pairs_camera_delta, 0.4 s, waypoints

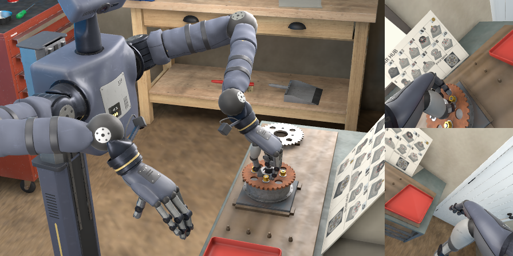R -62 190 1165, 4 88 48, 91 17 -38, 96, tips 15 -12 123, 21 106 124, 4 106 125, -13 107 122, -28 104 102. L 201 126 1542, 4 87 49, -91 -17 38, 9, tips 15 -30 124, 15 -64 126, 6 -43 72, -10 -40 63, -21 -39 57. Base. Camera 1826, -4 -88 -48

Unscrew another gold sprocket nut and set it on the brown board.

R: position x=+0 y=+0 z=+0 | L: position x=+1 y=-1 z=+0 rotation rx=+0.7 ry=+28.0 rz=+15.3 grip=+1 thumb thumb_x=+0 thumb_y=+0 thumb_z=+0 index index_x=+0 index_y=+1 index_z=+0 middle middle_x=+1 middle_y=+0 middle_z=+2 ring ring_x=+0 ring_y=+0 ring_z=+3 little little_x=+0 little_y=+0 little_z=+2
